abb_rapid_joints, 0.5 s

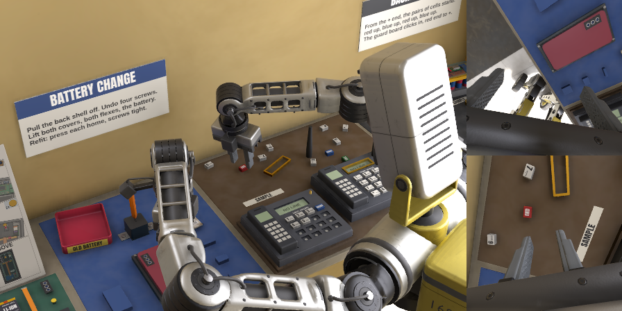R joints 103 9 -105 52 -82 96 -57, 574 -119 71, 2 -22 -97, -99 -14 1, 34. L joints 132 56 -110 100 -65 101 -110, 410 280 186, 0 0 -100, 45 -89 0, 110. Torso joints 221. Base. Camera -405 1052 1235, 52 -61 -60, -77 -64 -1
T_ROB_R: MoveAbsJ [103.4,8.8,-105.1,52.4,-82.3,95.6,-57.0], vmax, fine, tool0;
T_ROB_R: g_MoveTo 34.0;
T_ROB_L: MoveAbsJ [131.9,55.8,-109.8,100.1,-64.9,101.1,-110.5], vmax, fine, tool0;
T_ROB_L: g_MoveTo 110.0;
Set_torso [221.4];
Set_base [0.0,0.0,0.0];

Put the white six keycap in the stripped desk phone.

T_ROB_R: MoveAbsJ [97.8,1.1,-104.7,32.0,-90.2,78.7,-120.4], vmax, fine, tool0;
Set_base [-0.1,0.0,0.0];
